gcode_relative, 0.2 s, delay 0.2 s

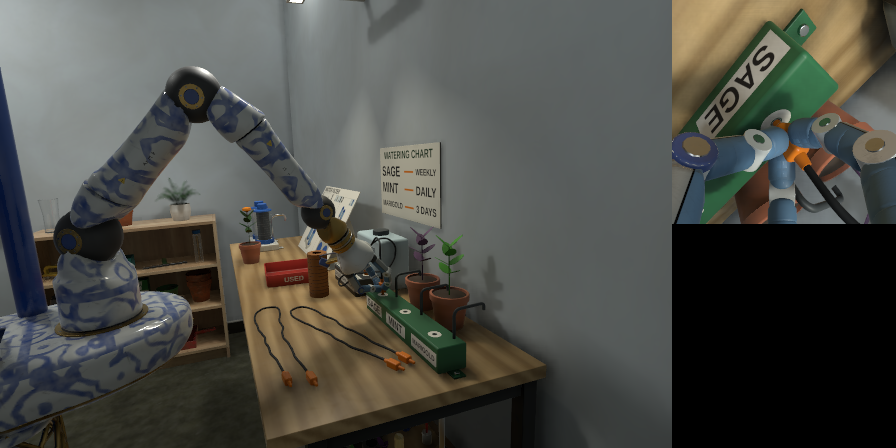R 618 -195 73, 60 -7 -80, 79 -4 61, 5, tips 0 -6 142, 11 5 144, -12 5 144. Base. Camera 37 -853 384, 57 81 -17, 81 -58 -5

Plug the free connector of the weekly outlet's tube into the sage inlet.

G91 G1 X-0.5 Y0.2 Z3.1 A-0.1 B-0.3 C0.0 S0.0
M100 (thumb) 0.0 -5.4 2.5
M100 (index) 22.5 7.7 16.5
M100 (middle) -22.5 7.7 16.5
